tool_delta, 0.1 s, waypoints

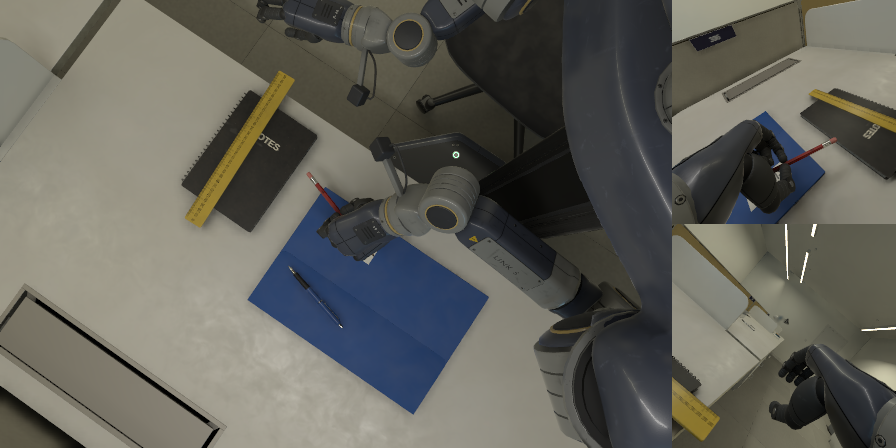R -94 845 407, -57 78 27, -74 -63 26, 37, tips 15 21 124, 21 73 125, 4 73 126, -12 74 122, -28 75 109. L 5 881 94, -22 93 28, 79 0 61, 0, tips 18 -35 106, 19 -52 108, 7 -44 67, -10 -42 59, -22 -41 54. Camera 943, 0 100 9, 100 0 0

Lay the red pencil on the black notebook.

R500499500501500500500t500500500m500500500r500499500l501500499 L534489508487500533500t500498499i500503498m500500499r500500499l501500499
